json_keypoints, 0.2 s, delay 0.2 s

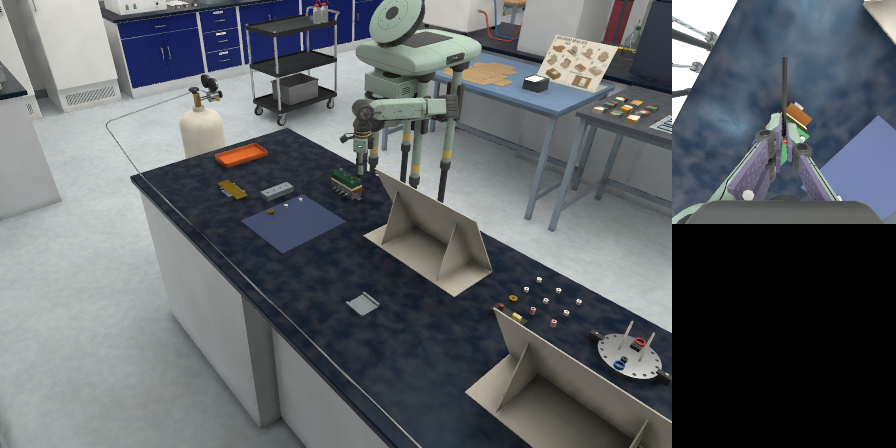R 530 214 120, 0 0 -100, 80 60 0, 4. Base. Camera 1719 1460 1027, -54 -63 -56, -76 65 0
{"arm": {"points": [529.4, 213.8, 240.1, 520.0, 207.1, 120.0, 539.1, 221.5, 120.1]}, "base": [0.0, 0.0, 0.000]}

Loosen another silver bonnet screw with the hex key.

{"arm": {"points": [527.0, 208.5, 240.1, 527.1, 198.0, 120.2, 527.1, 218.0, 120.1]}, "base": [0.0, -0.1, 0.000]}
